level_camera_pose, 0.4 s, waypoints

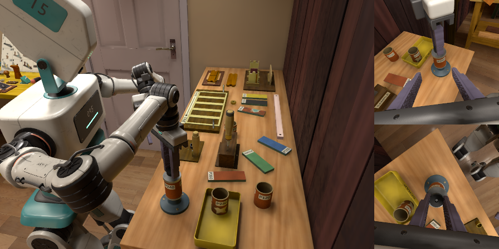R -70 557 624, 0 100 0, -58 0 81, 32. L -105 520 750, 28 67 -69, -93 0 -37, 76. Base. Camera 705, -2 53 85, 100 4 0
R482639406500600500442500581032 L474630437528567431407500463076 B500500500

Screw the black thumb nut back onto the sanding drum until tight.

R482640406500600500484500599030 L474630437529567432408501462076
